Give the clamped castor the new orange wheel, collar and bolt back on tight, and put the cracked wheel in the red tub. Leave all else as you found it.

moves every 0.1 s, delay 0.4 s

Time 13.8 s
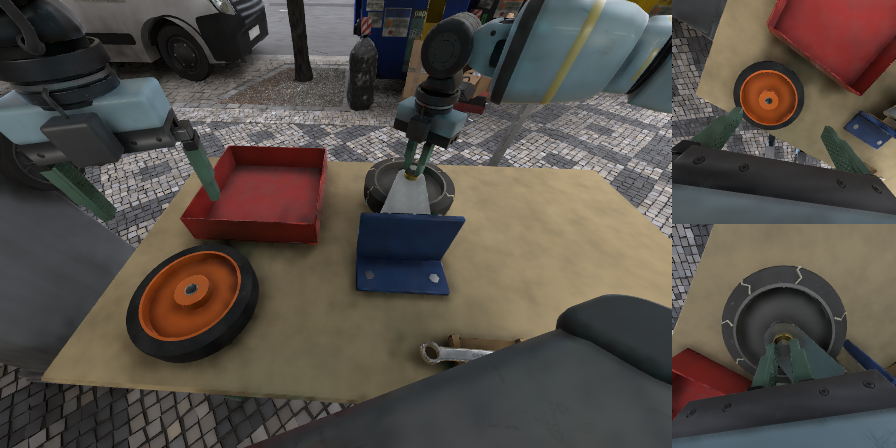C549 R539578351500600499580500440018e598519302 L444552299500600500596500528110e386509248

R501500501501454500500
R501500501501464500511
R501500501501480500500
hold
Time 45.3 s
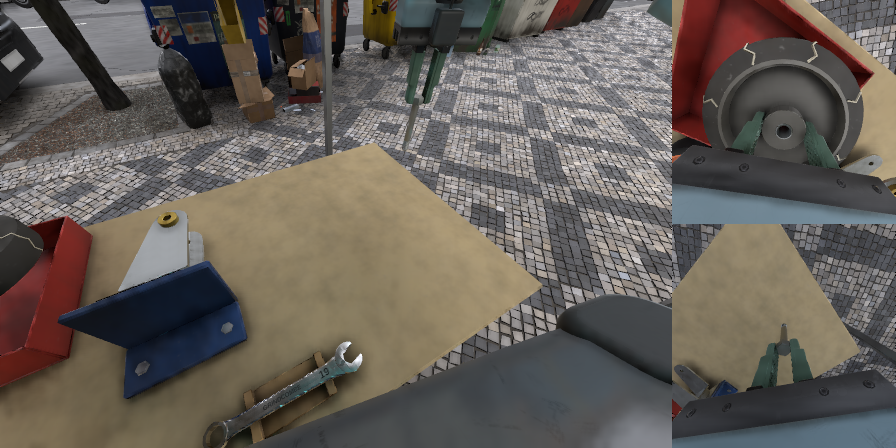C549 R533544354500600500600500502018e587507302 L351575289500600500569500572054e361530214

L501495500
hold
L501496500
L501503499
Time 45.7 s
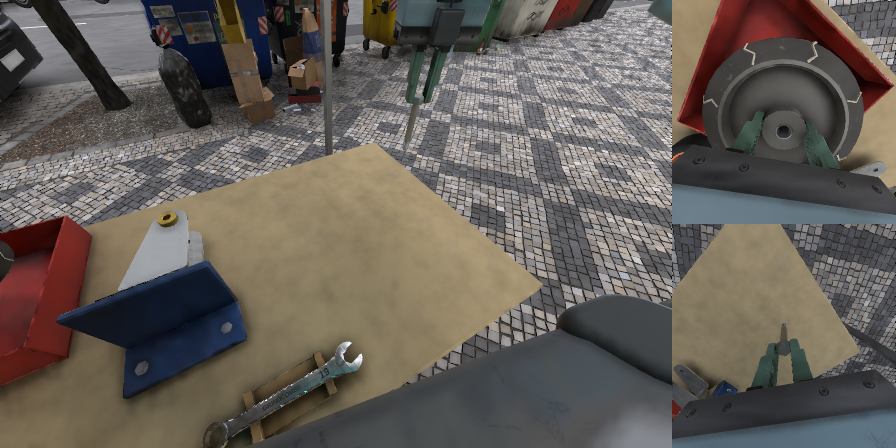C549 R533543354500600500600500502018e587507302 L346574284500600500565500576054e359530207

L501511499499500500500
L501519499
L502523500
L501522499
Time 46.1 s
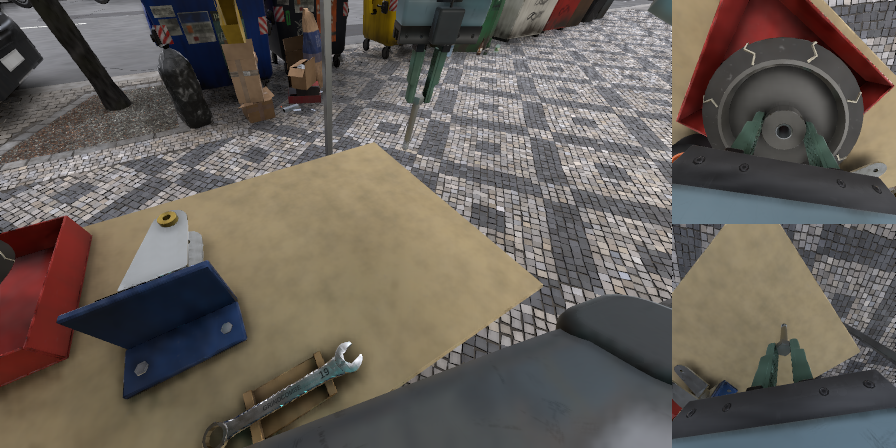C549 R533543354500600500600500502018e587507302 L346575284500600501565500576054e359530207

L501518499
L501512499
L501508499
L501505500
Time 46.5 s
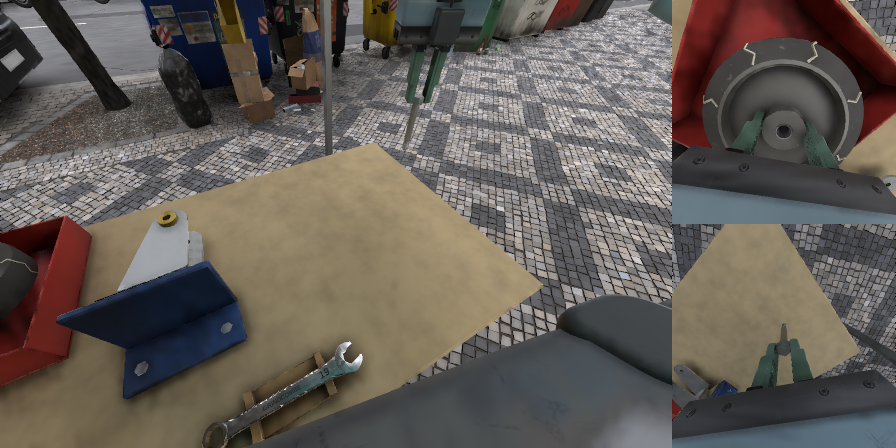C549 R533543354500600500600500502018e587507302 L347586284500600500565500576054e359533207

L501504499
L501500499
L500502499500500500522
hold
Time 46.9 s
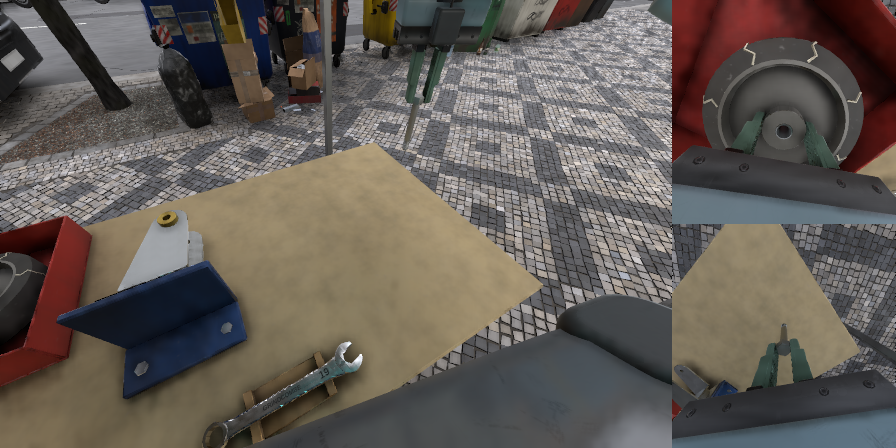C549 R533543354500600500600500502018e587507302 L347594284500600500565500576054e359536207

hold
hold
hold
hold
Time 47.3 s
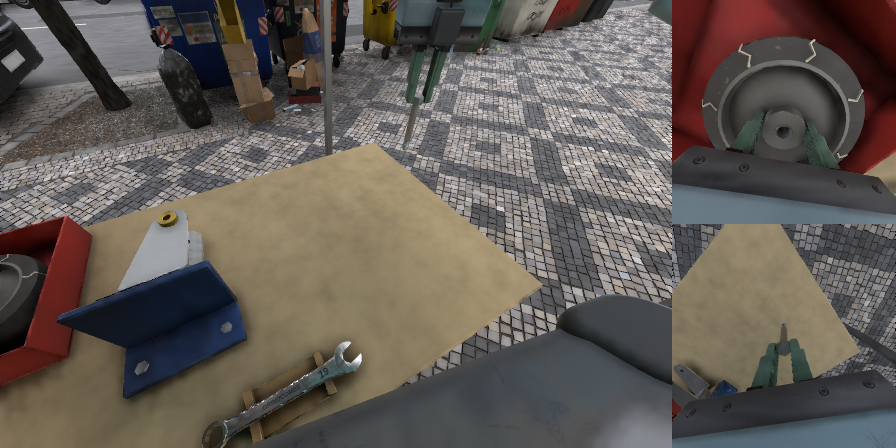C549 R533543354500600500600500502018e587507302 L346595284500600500565500576062e358536207

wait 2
L501488498
L502474494
L503462488e500488487
L505456482
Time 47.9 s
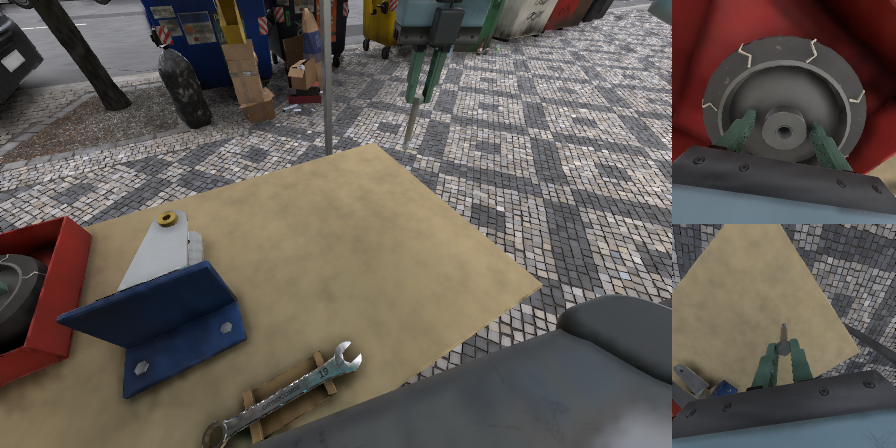C549 R533543354500600500600500502018e587507302 L346595284500600500565500576076e358536207

L508458473
L510464465
L512474457
L514483451
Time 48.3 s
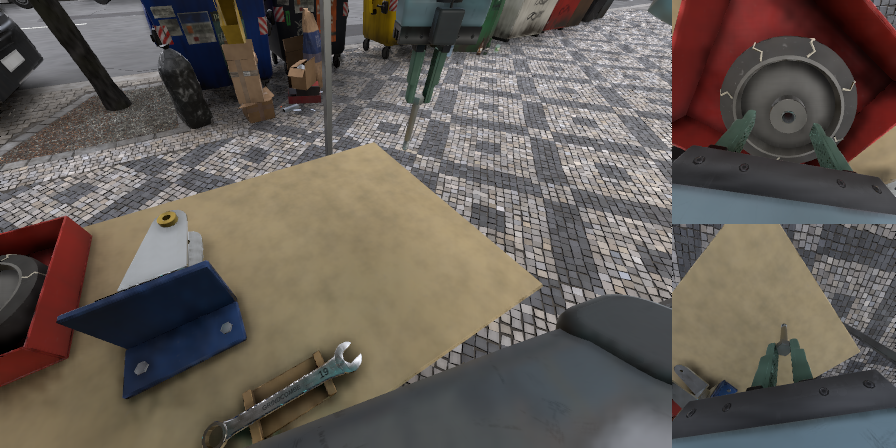C549 R533543354500600500600500502018e587507302 L347585281500600500565500576076e358534204

L515492448500500499500
L515498448
L515501448
L515504448
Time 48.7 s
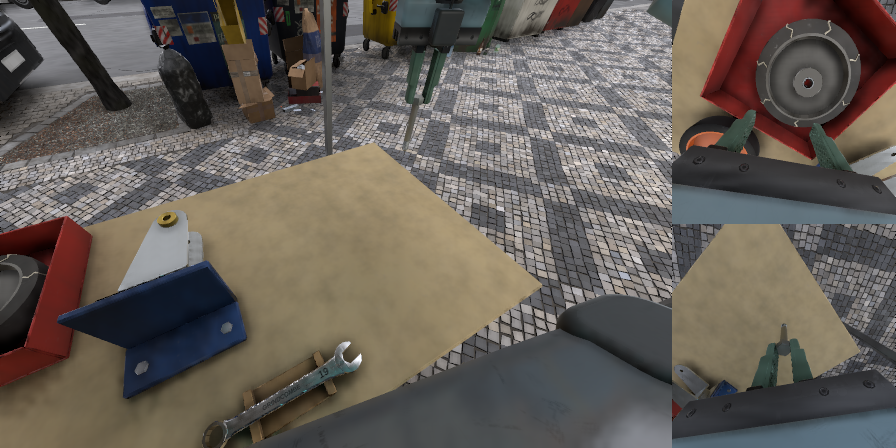C549 R533544354500600500600500502018e587507302 L351570266499600500565500576076e358534191

L514510450e517514453
L513517452e522506451
L512524457e526498451
Re500498499 L510527464e528490456
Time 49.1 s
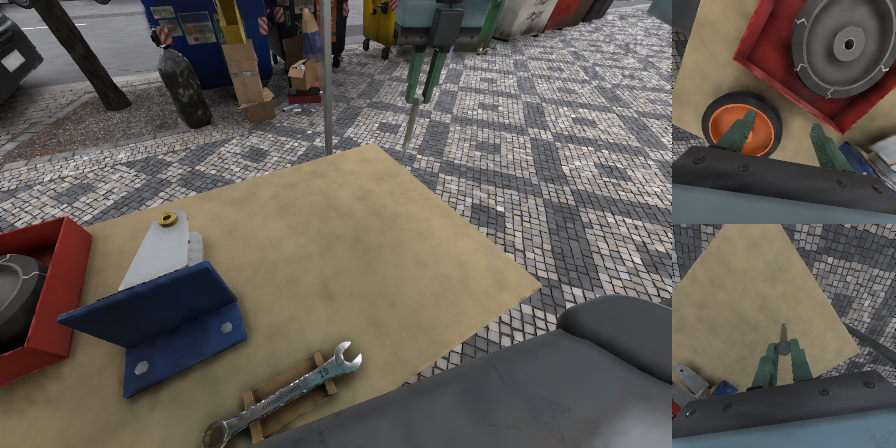C549 R533544354500600500600500502018e587507302 L357568244500600501565500576076e361541170

L507524475e523486468
L505519484e515494482
L502510492e508498491
L500503498500500500500e502499498
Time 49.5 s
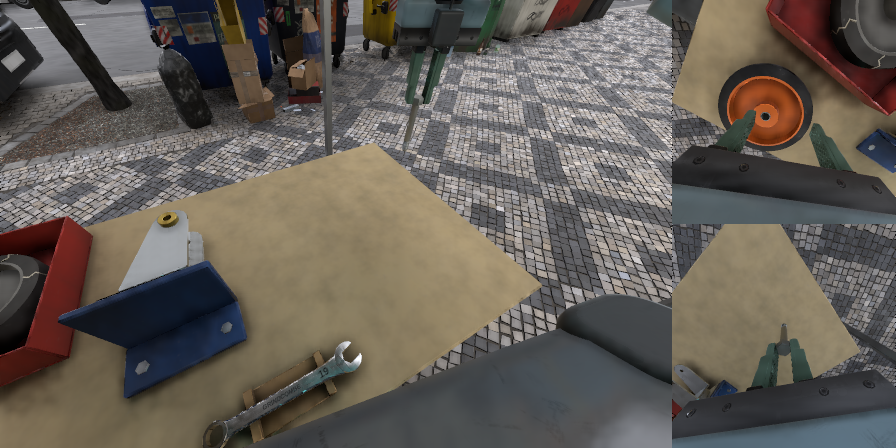C549 R533544354500600500600500502018e587507302 L363575223500600500565500576076e370545149

Le499500502
hold
L500501499
L498508498
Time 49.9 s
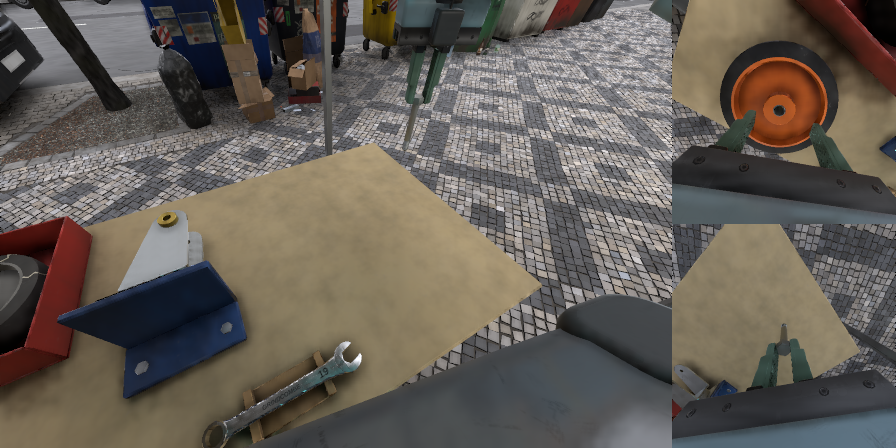C549 R533544354500600500600500502018e587506302 L365583215500600500565500576076e378541139

L496516497
L496522497
L498524498
L499521499
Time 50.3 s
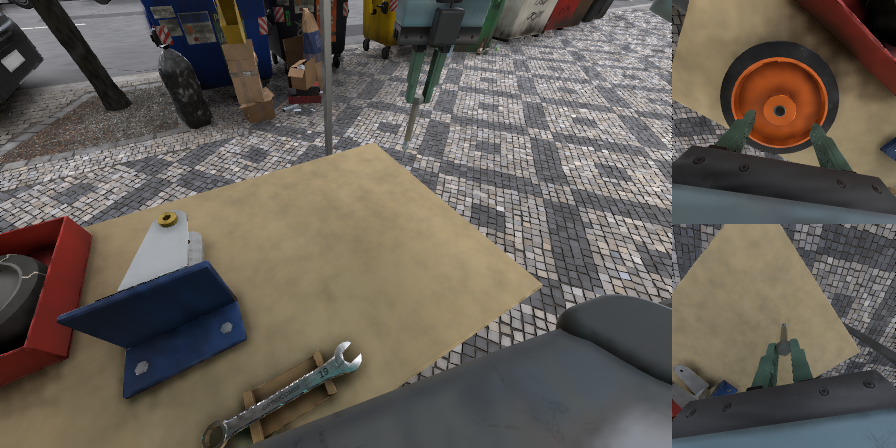C549 R533543354500600500600500502018e587506302 L365583215500600500565500576076e378541139

L500516500e501503498
L500509500
hold
hold
